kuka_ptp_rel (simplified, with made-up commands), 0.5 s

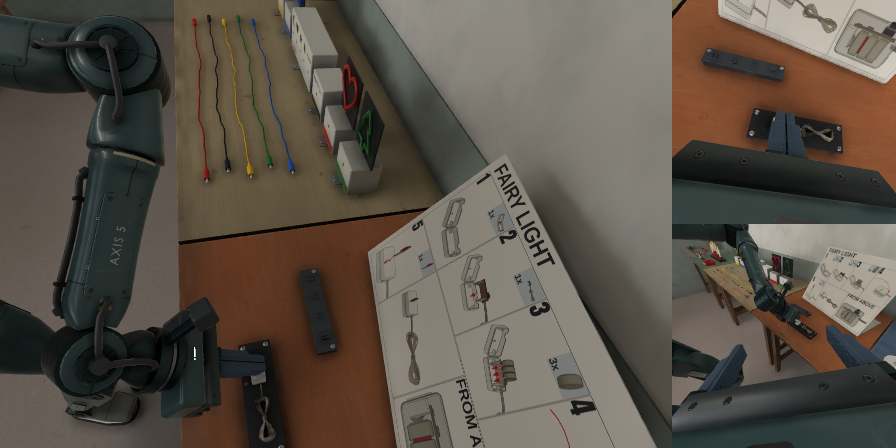R joints 6 40 17 127 -75 82 -51, 373 -196 1070, 28 90 -35, 95 -22 21, 110. L joints 85 19 -118 99 34 -83 -58, 534 113 857, 68 29 -68, 39 -92 0, 0. Torso joints 403. Base. Camera 606 -29 1390, 0 61 -79, 98 15 12

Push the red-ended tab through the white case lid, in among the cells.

L: PTP_REL {A1 -0.78, A2 -0.17, A3 -0.39, A4 -0.37, A5 -0.74, A6 0.20, A7 0.52}
L: GRIP(0.0)
